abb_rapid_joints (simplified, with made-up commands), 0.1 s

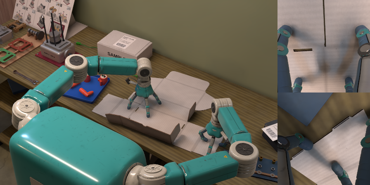R joints 77 57 -71 85 91 -82 -58, 534 -270 1, -1 7 -100, -20 98 7, 47, tips 0 -32 111, 92 0 112, 0 29 111, -94 0 111. L joints 93 29 -83 62 97 -81 -83, 570 97 12, 0 -1 -100, 69 72 0, 126, tips 0 73 123, 73 0 122, 0 -73 123, -73 0 124. Torso joints 327. Base. Camera -624 -695 1296, 63 43 -64, 56 -83 -1
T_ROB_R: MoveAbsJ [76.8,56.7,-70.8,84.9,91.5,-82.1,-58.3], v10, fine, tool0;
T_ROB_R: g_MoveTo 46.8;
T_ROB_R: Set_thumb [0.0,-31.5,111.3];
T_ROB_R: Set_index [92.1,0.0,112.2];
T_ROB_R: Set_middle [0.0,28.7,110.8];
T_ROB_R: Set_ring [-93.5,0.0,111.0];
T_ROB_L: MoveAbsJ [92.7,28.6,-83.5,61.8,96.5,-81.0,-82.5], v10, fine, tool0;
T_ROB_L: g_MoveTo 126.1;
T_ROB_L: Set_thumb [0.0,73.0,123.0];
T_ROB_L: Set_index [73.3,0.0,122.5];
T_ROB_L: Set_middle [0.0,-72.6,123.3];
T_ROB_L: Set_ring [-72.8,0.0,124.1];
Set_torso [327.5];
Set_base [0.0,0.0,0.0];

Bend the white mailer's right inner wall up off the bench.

T_ROB_R: MoveAbsJ [76.6,55.9,-70.6,83.8,92.1,-81.8,-59.3], v50, fine, tool0;
T_ROB_R: g_MoveTo 31.6;
T_ROB_R: Set_thumb [0.0,-26.0,111.3];
T_ROB_R: Set_index [96.2,0.0,108.1];
T_ROB_R: Set_middle [0.0,28.2,110.5];
T_ROB_R: Set_ring [-96.2,0.0,108.3];
T_ROB_L: MoveAbsJ [91.2,27.8,-84.1,60.4,96.4,-80.2,-83.8], v150, fine, tool0;
T_ROB_L: g_MoveTo 117.5;
T_ROB_L: Set_thumb [0.0,69.8,124.6];
T_ROB_L: Set_index [66.3,0.0,125.4];
T_ROB_L: Set_middle [0.0,-63.3,126.2];
T_ROB_L: Set_ring [-67.9,0.0,125.0];
Set_torso [326.4];
